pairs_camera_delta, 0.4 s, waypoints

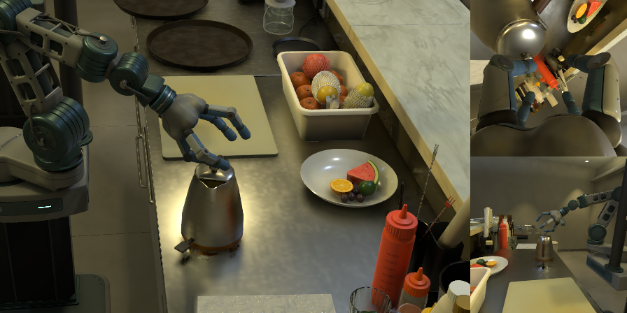R -19 -16 1681, 76 59 27, 64 -59 -49, 79, tips 0 -42 155, 57 0 157, 0 56 157, -56 0 157. Camera 1169, 5 -83 -56

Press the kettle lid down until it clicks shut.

position x=+1 y=+10 z=+7 rotation rx=+0.1 ry=+0.0 rz=+0.1 grip=+31 thumb thumb_x=+0 thumb_y=-31 thumb_z=+2 index index_x=+0 index_y=+0 index_z=+0 middle middle_x=+0 middle_y=-1 middle_z=+0 ring ring_x=+0 ring_y=+0 ring_z=+0
